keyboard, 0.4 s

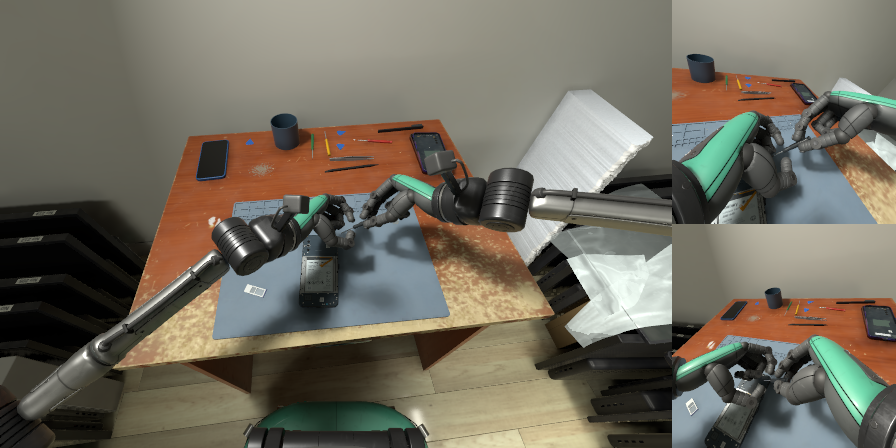R 59 398 315, -68 73 -11, -9 7 99, 1, tips 14 35 124, 21 51 124, 4 51 123, -9 33 67, -19 34 62. L 35 423 308, 80 60 0, 0 0 -100, 11, tips 17 -29 106, 18 -65 108, 7 -44 74, -10 -40 66, -21 -39 60. Base. Head 0 44. Camera 1258, 0 80 60, 100 0 0

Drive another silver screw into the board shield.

R> x1 L> d7 f6
